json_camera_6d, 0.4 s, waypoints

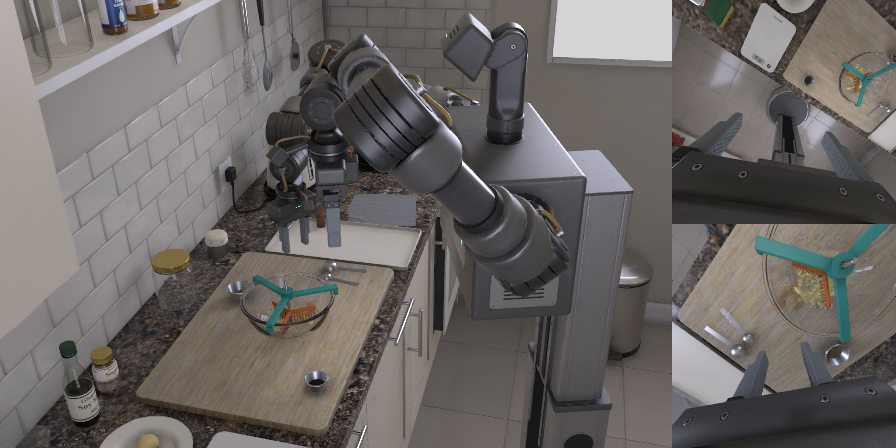R -96 45 1794, 4 88 48, -75 34 -56, 46. L -5 -4 1256, 5 87 48, -4 -48 88, 110. Base. Camera 1063, -5 -88 -48
{"right": {"position": [-0.096, 0.045, 1.794], "rotation": [0.655, 0.335, -0.677, -0.754, 0.343, -0.560], "gripper": 0.046}, "left": {"position": [-0.005, -0.004, 1.256], "rotation": [-0.998, 0.060, -0.007, -0.035, -0.480, 0.876], "gripper": 0.110}, "base": [0.000, 0.000, 0.000]}

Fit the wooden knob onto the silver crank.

{"right": {"position": [-0.086, 0.021, 1.865], "rotation": [0.170, 0.465, -0.869, -0.985, 0.119, -0.129], "gripper": 0.046}, "left": {"position": [-0.005, -0.004, 1.256], "rotation": [-0.998, 0.059, -0.008, -0.036, -0.480, 0.877], "gripper": 0.110}, "base": [0.000, 0.000, 0.000]}
